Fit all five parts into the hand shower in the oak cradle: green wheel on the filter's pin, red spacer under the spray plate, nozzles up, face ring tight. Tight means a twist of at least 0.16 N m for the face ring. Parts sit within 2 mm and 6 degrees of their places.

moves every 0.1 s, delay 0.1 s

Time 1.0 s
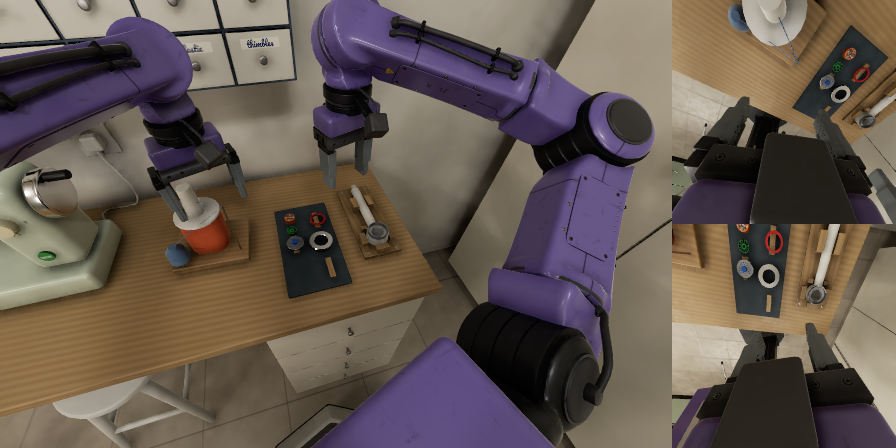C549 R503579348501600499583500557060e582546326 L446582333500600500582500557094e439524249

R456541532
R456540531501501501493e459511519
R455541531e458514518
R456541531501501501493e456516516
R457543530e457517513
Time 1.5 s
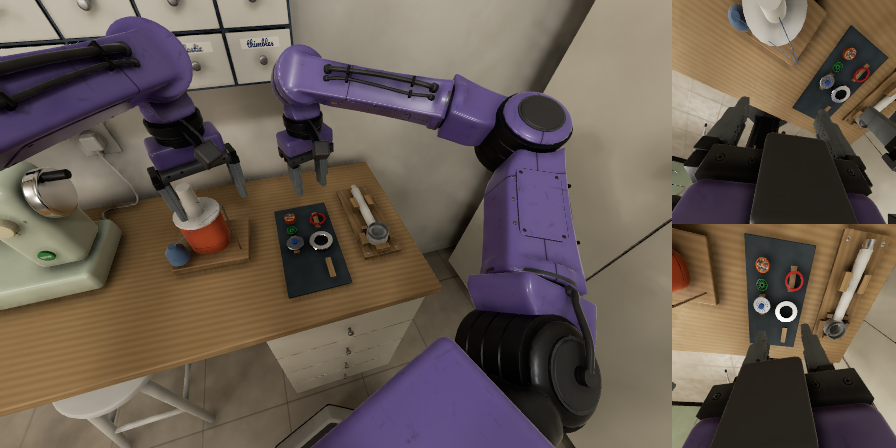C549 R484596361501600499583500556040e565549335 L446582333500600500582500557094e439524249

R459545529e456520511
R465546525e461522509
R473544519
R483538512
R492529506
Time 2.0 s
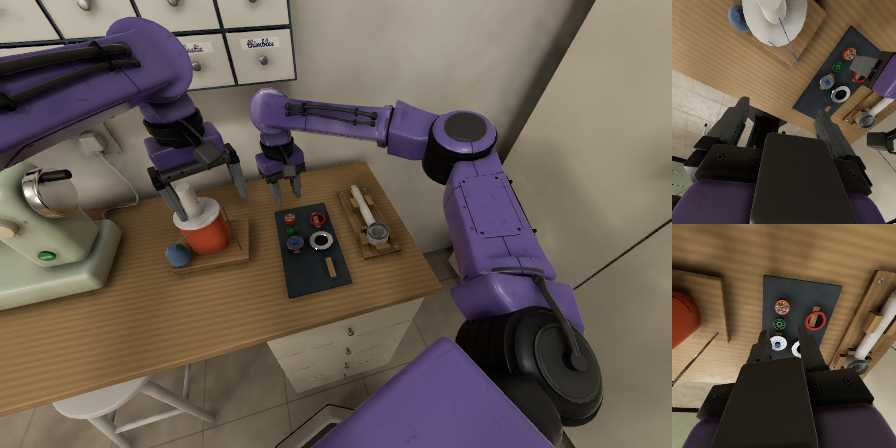C549 R469615371501600499583500556040e547557339 L446582333500600500582500557094e439524249

R497518503
hold
R500502500
hold
hold
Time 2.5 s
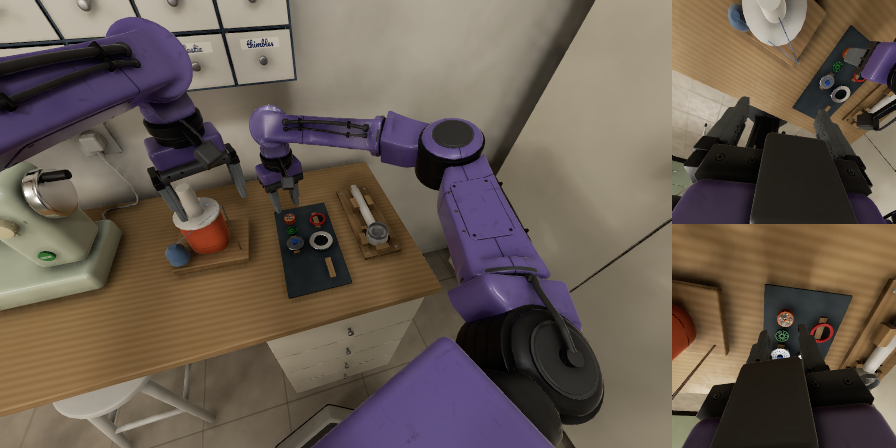C549 R467622372500600500583500556040e544560340 L446582333500600500582500557094e439524249

hold
hold
R500501502
R499503503
R499503503
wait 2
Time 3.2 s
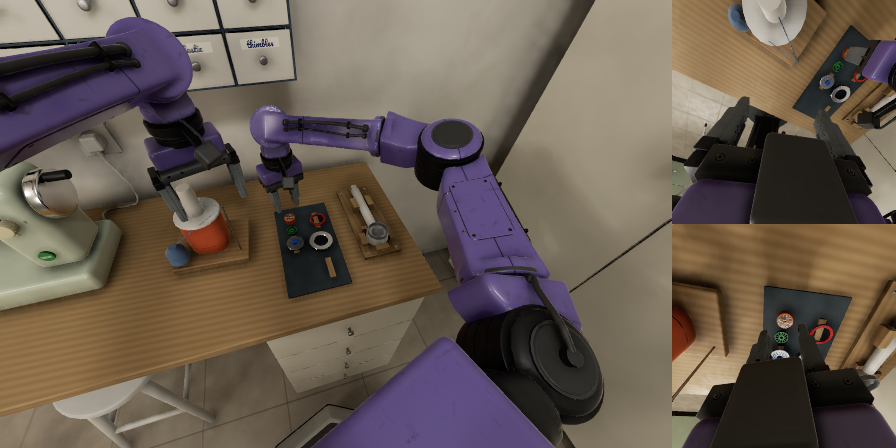C549 R467622373500600500583500556040e544561340 L446582333500600500582500557094e439524249

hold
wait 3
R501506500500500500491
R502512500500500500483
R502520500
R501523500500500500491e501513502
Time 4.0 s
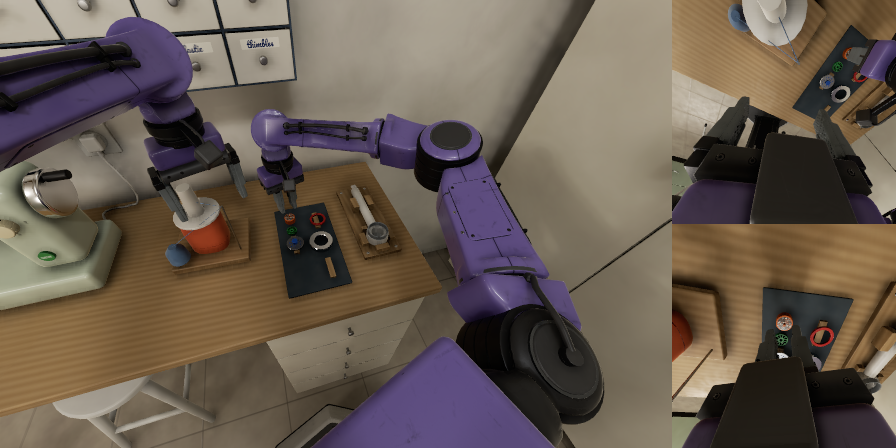C549 R468625373500600500583500556023e544561340 L446582333500600500582500557094e439524249

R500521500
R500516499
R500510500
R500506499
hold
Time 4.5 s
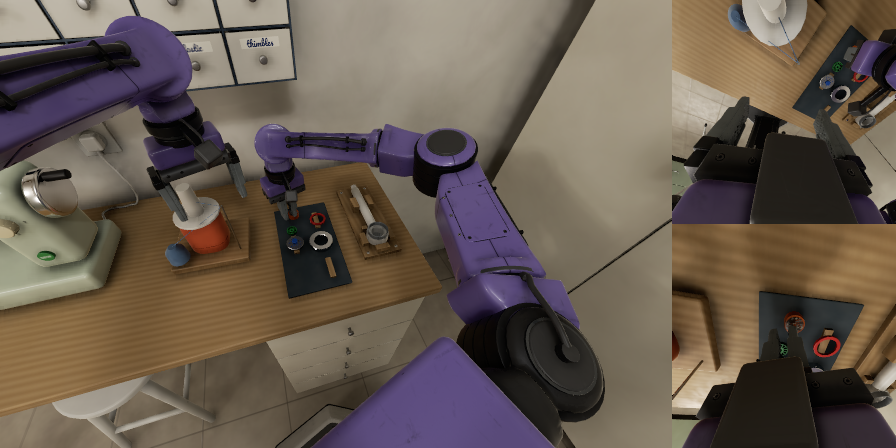C549 R468631373500600501583499556014e544565341 L446582333500600500582500557094e439524249

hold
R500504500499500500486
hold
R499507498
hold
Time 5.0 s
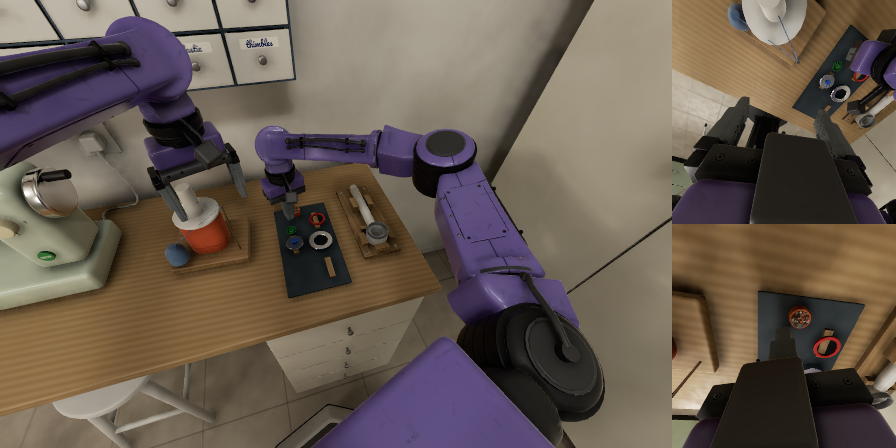C549 R468632373500600500583499556000e544565341 L446582333500600500582500557094e438524249

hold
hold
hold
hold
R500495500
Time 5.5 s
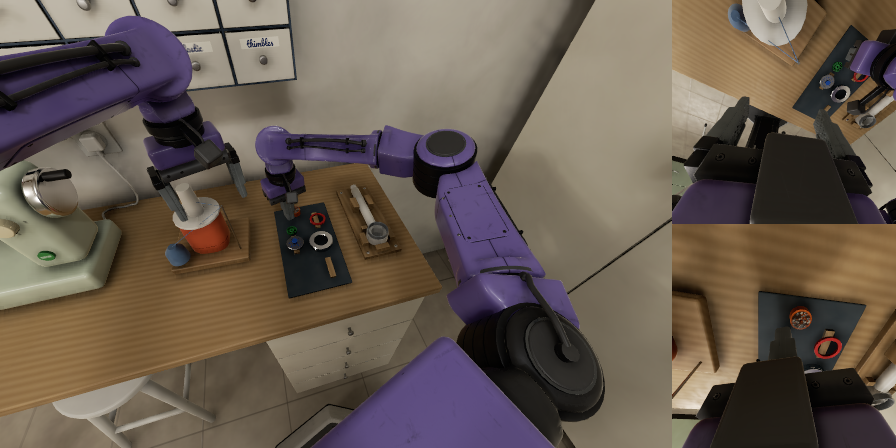C549 R468632373500600500583500556000e544565341 L446582333500600500582500557094e439524249

R501489501500500500520
R503485506
R505485512500500500525
R508489518
R509493520
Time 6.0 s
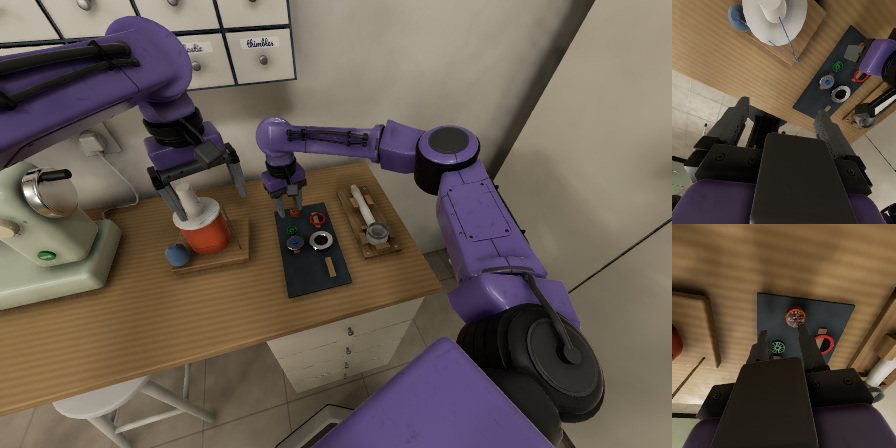C549 R469628376500600500583500556040e545564340 L446582333500600500582500557094e439524249

R507497515
hold
hold
R500500500
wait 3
R500506500500500500487
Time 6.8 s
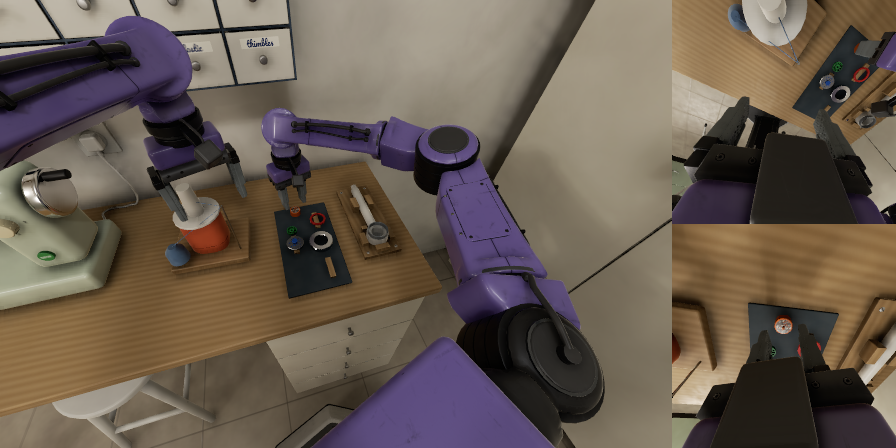C549 R471626380500600500583500556040e544563340 L446582333500600500582500557094e439524249

R499511500500500500474
R499515500e500510501
R499513500
R500509500
R500506500
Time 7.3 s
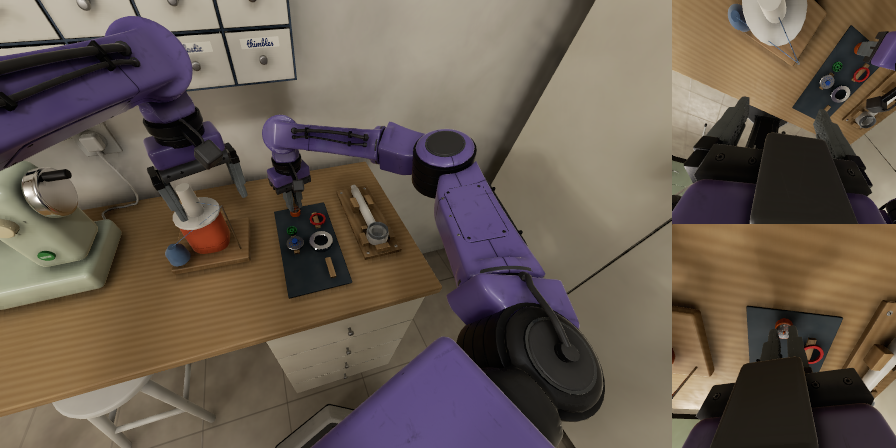C549 R471631380500600500583500556014e544566341 L446582333500600500582500557094e439524249

hold
hold
hold
R500500499500500500486
hold
hold
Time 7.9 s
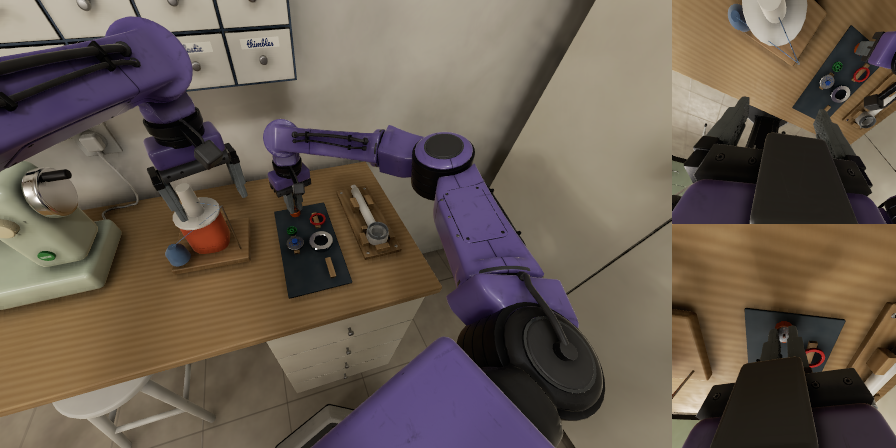C549 R471632380500600500583500556014e544567341 L446582333500600500582500557094e439524249

R500500500
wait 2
R501489500
R503478499
R513465494
R525460488
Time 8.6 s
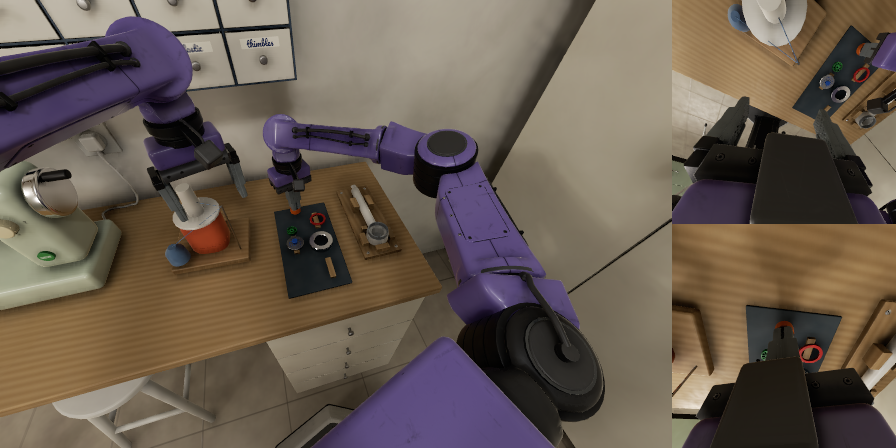C549 R471628380500600500583500556003e545565340 L446582333500600500582500557094e439524249

R540466482e548486495
R551477478e557492492
R557490476e562501489
R560497475e562506485
R560500474
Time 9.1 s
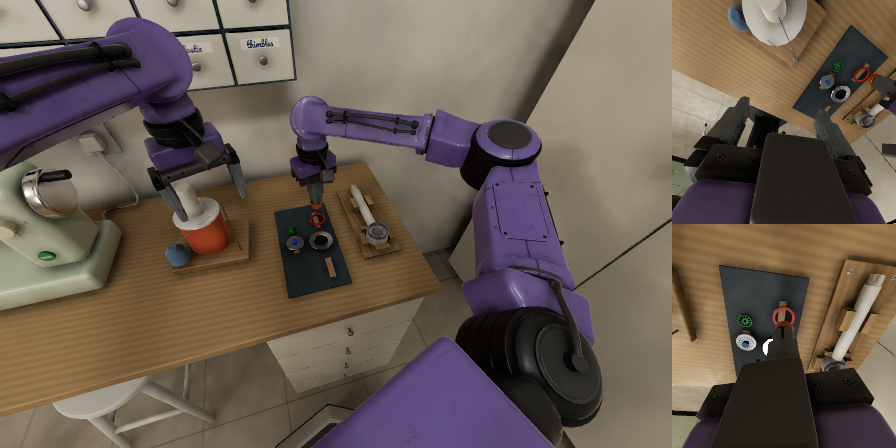C549 R489617372499600501583500556003e564560338 L446582333500600500582500557094e438524249

R560500474
R560500474
R559501474
R554503476
R546505479
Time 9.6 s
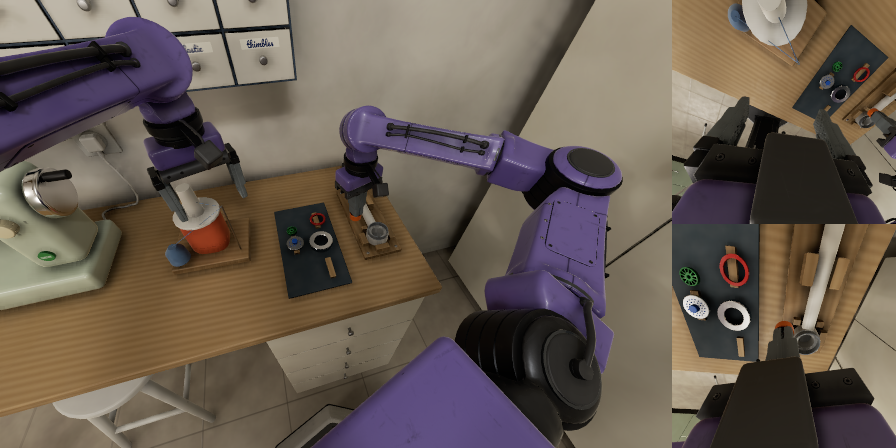C549 R517617361499600501583500556003e593567325 L446582333500600500582500557094e438524249

R533507485
R522508490
R511506495
hold
hold
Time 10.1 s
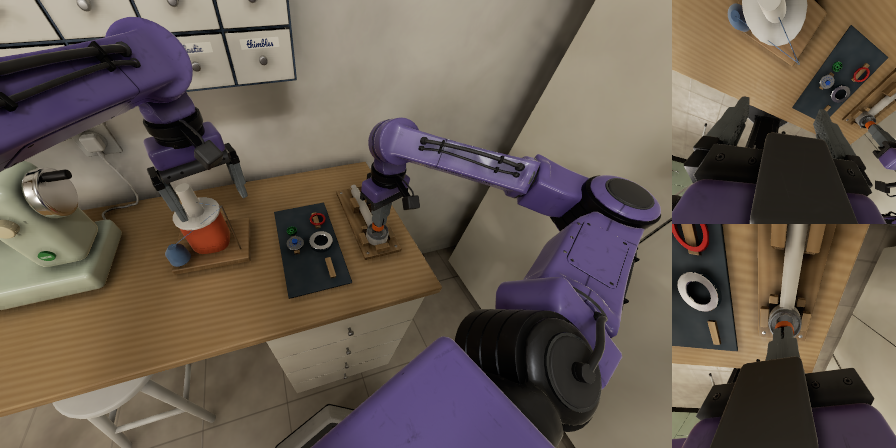C549 R526620357500600500583500556003e601572319 L446582333500600500582500557094e438524249

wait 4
R501504500
R501510501
R501517501
R501521501
R500519500
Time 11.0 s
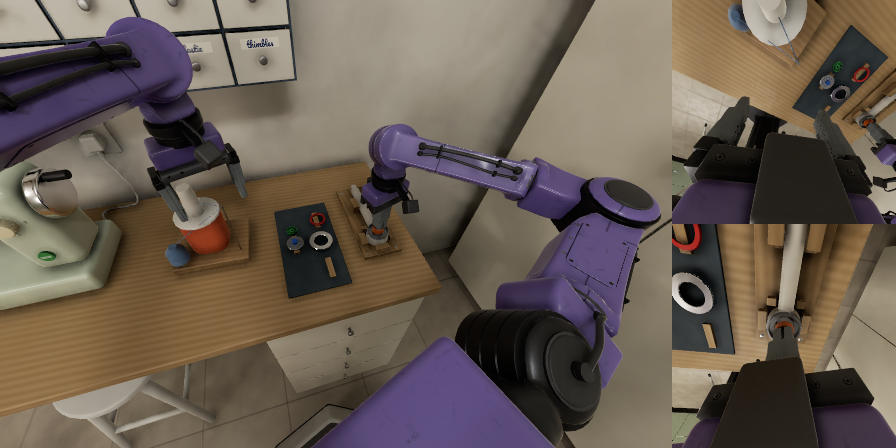C549 R527624357500600500583500556003e601572319 L446582333500600500582500557094e438524249

R500514499
R500509499
R500507499
R500505500
hold
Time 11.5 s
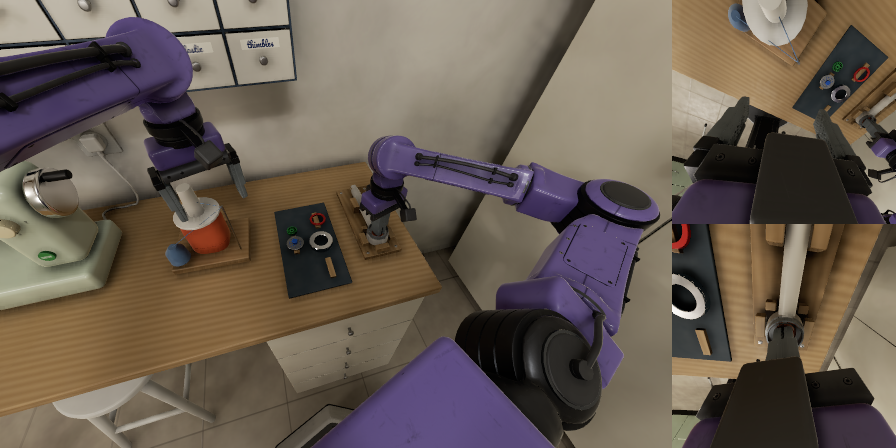C549 R527628357500600500583500556003e601573319 L446582333500600500582500557094e439524249

hold
hold
R500501500
R500501500500500500510
R500500500500500500507
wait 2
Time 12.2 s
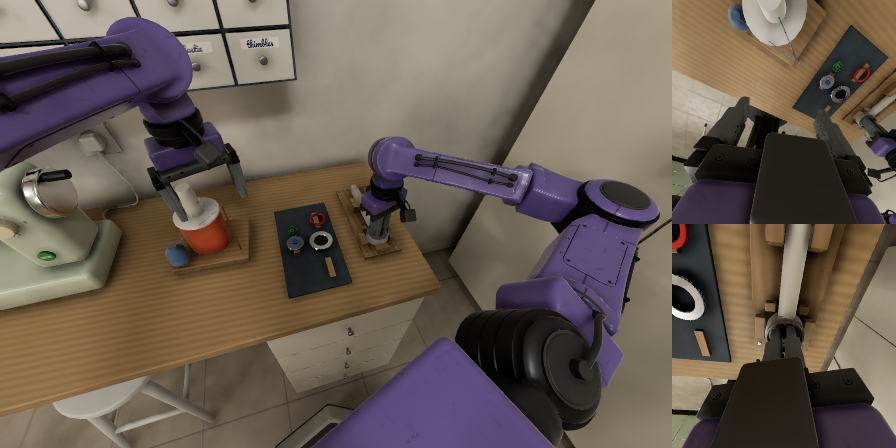C549 R527628357500600500583500556009e601573319 L446582333500600500582500557094e438524249

hold
R500496500
R500493500
R500492500
R500494500
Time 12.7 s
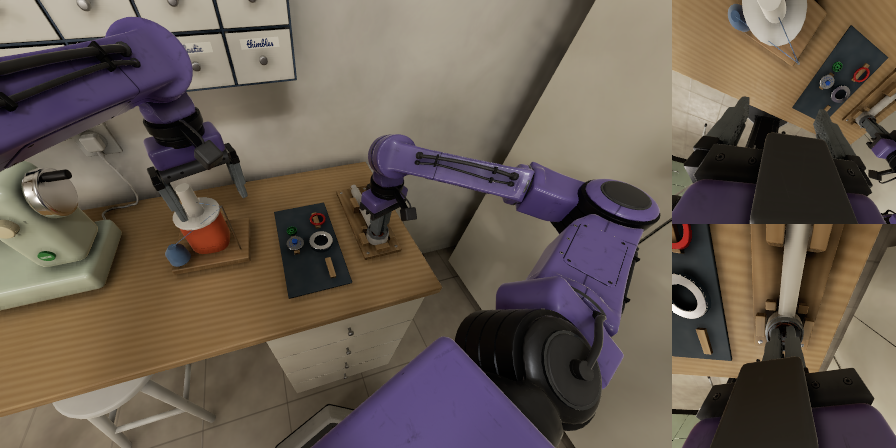C549 R527627357500600500583500556009e601573319 L446582333500600500582500557094e438524249

hold
hold
hold
R500500500500500500491
hold
hold
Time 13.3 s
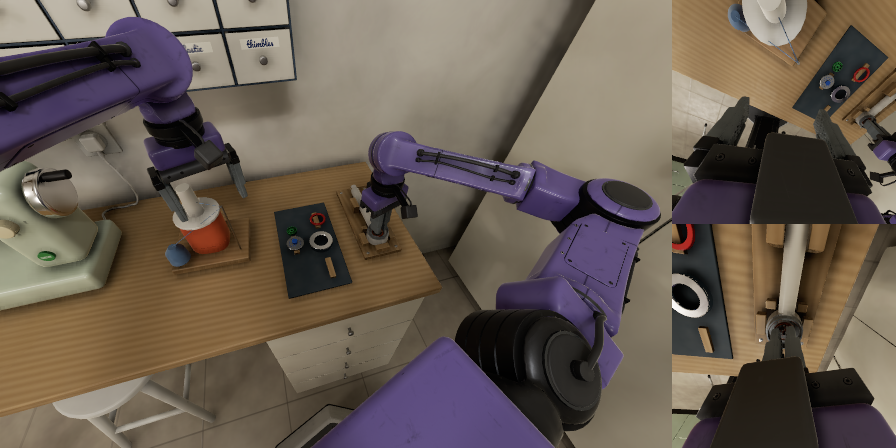C549 R527626357500600500583500556000e601573319 L446582333500600500582500557094e438524249

hold
R500501499
R500502499
R500504499
R500506500
R500507500
R500507500
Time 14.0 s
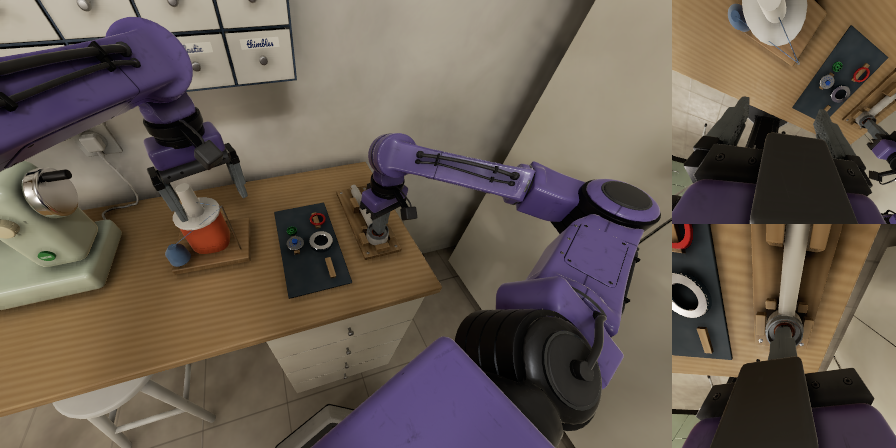C549 R527627357500600500583500556000e601573319 L446582333500600500582500557094e438524249

R500508500
R500507500
R500506500
hold
hold
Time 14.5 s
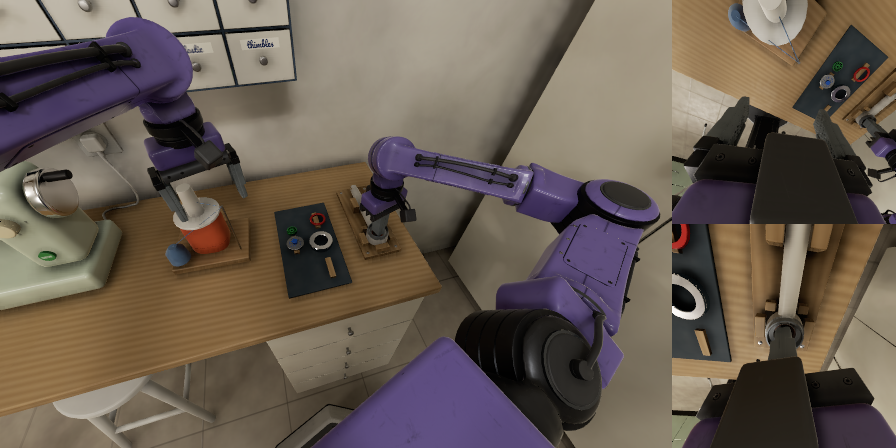C548 R527628357500600501583500556000e601573319 L446582333500600500582500557094e438524250

R500499500
R500492500
R500484500
R498476500500500500510
R485473501500500500509
R468473504500500500514
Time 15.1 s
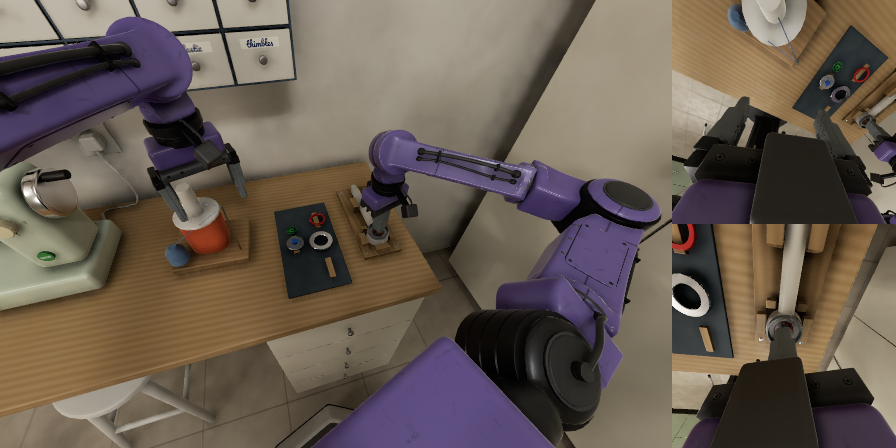C549 R527624357500600500583500556003e601572318 L446582333500600500582500557094e438524249

R450481506e462477531
R440489507500500500512
R434496507
R433498507500500500508
R432500507
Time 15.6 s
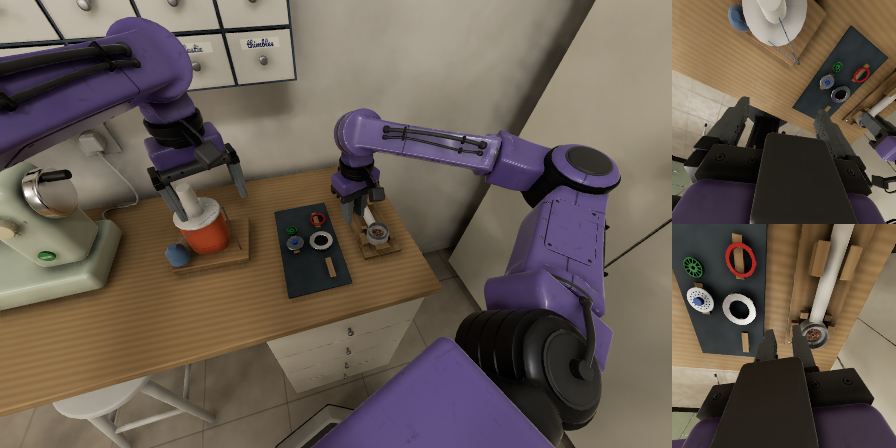C549 R508617359501600500583500556025e586564330 L446582333500600500582500557094e439524249

R433502508500500501508e438489521
R434509508e439497517
R438517507500500501505e442504513
R451528505
R466534504501500501500
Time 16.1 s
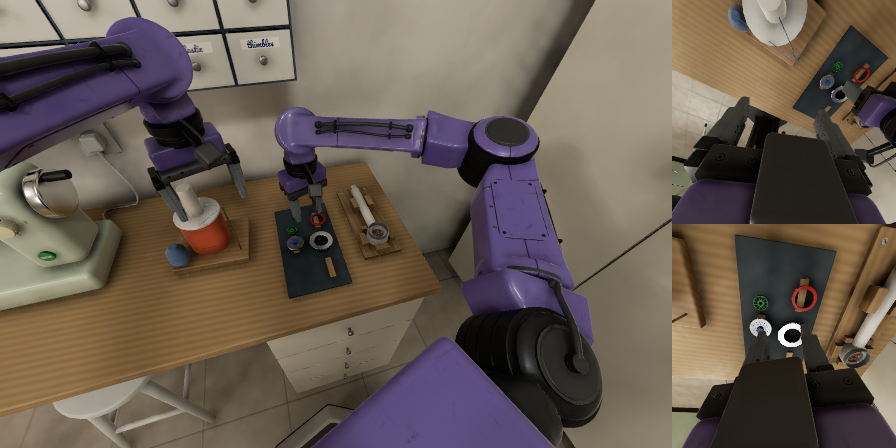C549 R480619362501600499583500556046e560559339 L446582333500600500582500557094e439524249

R482533503
R492525502
R498515501
hold
hold
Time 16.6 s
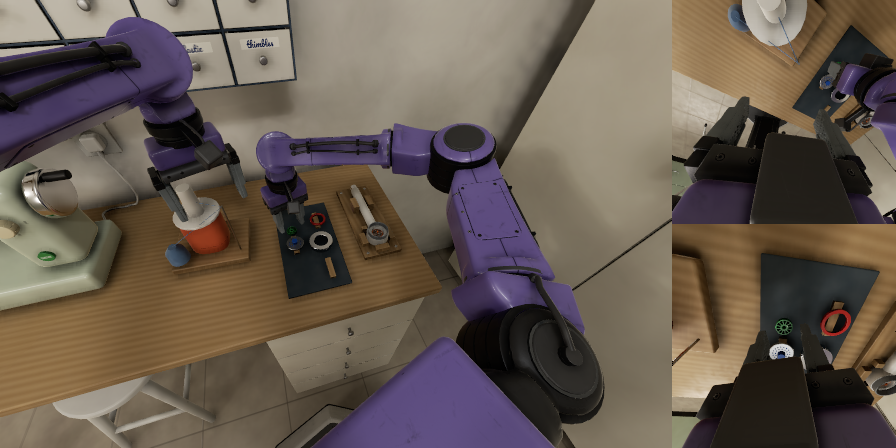C549 R470630363500600500583500556046e550563340 L446582333500600500582500557094e438524249

hold
hold
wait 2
R500505500500500500495
R500510500500500500490
R500513500e500508501
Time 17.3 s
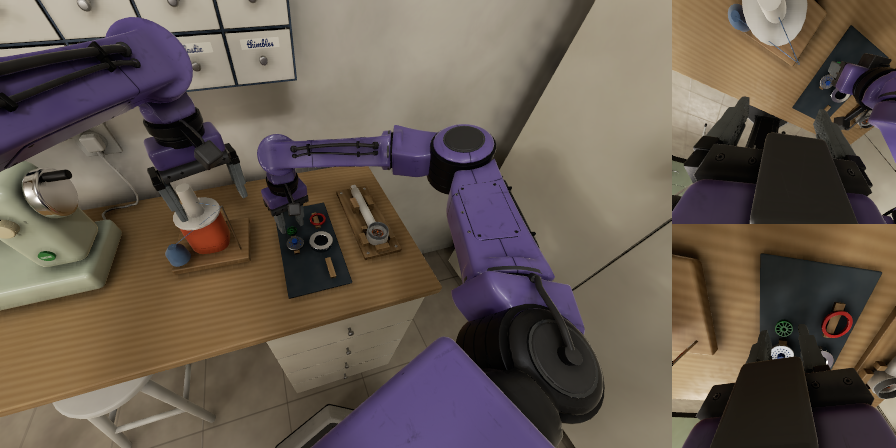C549 R470632363500600500583500556036e550564340 L446582333500600500582500557094e439524249

R500512500e500508501
R500509500
R500506500
hold
hold
